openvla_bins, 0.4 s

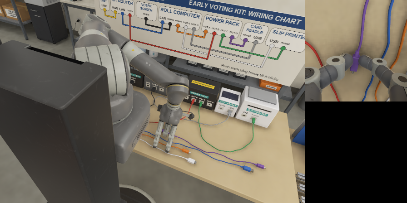R 72 144 979, -10 72 68, -30 63 -72, 8, tips 0 -17 175, 30 108 170, 0 14 177, -30 104 172. Base. Camera 775, 6 -75 -66

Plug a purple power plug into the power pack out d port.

144 102 113 128 130 129 0 128 128 128 128 125 129 128 128 128 128 124 129 128 128 128
